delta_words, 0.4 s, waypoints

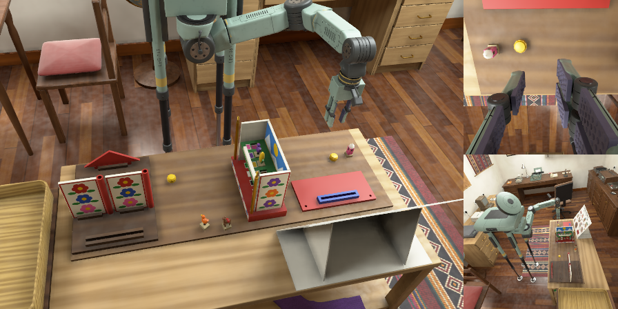R 365 822 927, -1 100 1, -98 -1 -20, 32. Base. Camera 1782, 3 74 68, 100 -5 0

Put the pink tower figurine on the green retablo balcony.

R right 103 down 129 away 36 tipright 1 B500500500
